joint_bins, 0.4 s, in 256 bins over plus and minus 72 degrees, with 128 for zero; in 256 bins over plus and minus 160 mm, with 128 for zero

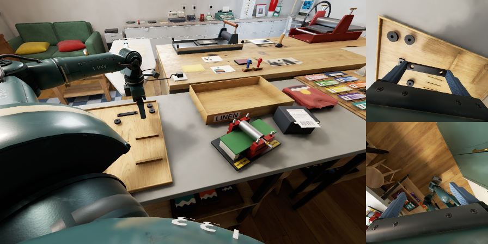R joints 128 83 -103 122 -72 109 -80, 318 -362 1094, -1 0 -100, -85 -53 1, 110. L joints 66 90 -71 94 -91 85 -24, 369 536 930, 0 0 -100, -48 -88 0, 95. Torso joints 393. Base. Head 41 42. Camera 92 55 1328, 56 49 -67, 66 -75 0

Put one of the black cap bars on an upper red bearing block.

128 128 128 128 128 128 128 255 143 107 123 132 124 138 118 206 130 128 128 128 128 128
